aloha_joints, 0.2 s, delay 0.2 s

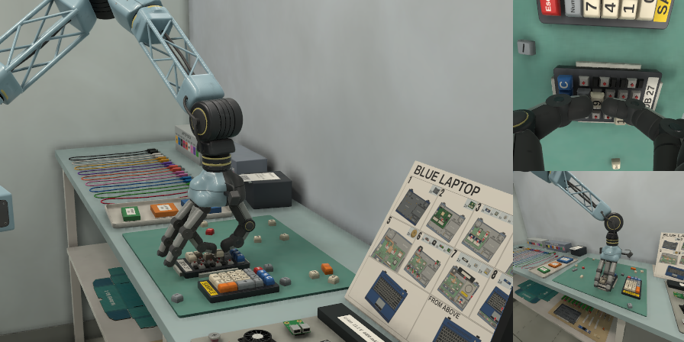R joints -8 49 -61 116 57 53 107, 523 -352 45, 0 1 -100, -98 22 0, 8, tips 0 -18 158, 30 112 167, 0 13 161, -30 110 167. Torso joints 438. Camera -206 -1581 561, 54 81 -24, 83 -56 -1
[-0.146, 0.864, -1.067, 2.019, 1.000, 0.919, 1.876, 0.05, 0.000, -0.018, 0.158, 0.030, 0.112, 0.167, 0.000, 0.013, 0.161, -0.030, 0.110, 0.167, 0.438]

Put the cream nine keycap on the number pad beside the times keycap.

[-0.137, 0.874, -1.051, 2.020, 1.014, 0.907, 1.868, 0.00, 0.000, -0.016, 0.157, 0.030, 0.112, 0.167, 0.000, 0.010, 0.159, -0.030, 0.111, 0.167, 0.438]
